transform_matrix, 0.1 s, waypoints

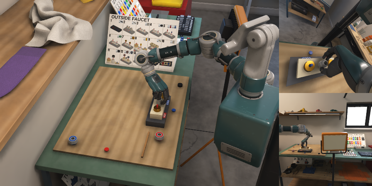R 508 -244 100, 0 0 -100, -97 23 0, 31, tips 15 23 124, 24 69 125, 6 69 126, -10 42 60, -22 41 55. Base. Camera -121 940 1152, 42 -67 -60, -85 -53 0
matrix: -0.231 -0.973 -0.001 0.508 -0.973 0.231 0.002 -0.244 -0.001 0.001 -1.000 0.100; gripper: 0.031; thumb: 0.015 0.023 0.124; index: 0.024 0.069 0.125; middle: 0.006 0.069 0.126; ring: -0.010 0.042 0.060; little: -0.022 0.041 0.055
base: 0.000 0.000 0.000

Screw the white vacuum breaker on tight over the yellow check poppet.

matrix: 0.269 -0.963 -0.002 0.508 -0.963 -0.269 -0.010 -0.245 0.009 0.005 -1.000 0.100; gripper: 0.029; thumb: 0.015 0.024 0.124; middle: 0.006 0.069 0.125; ring: -0.010 0.042 0.062
base: 0.000 0.000 0.001
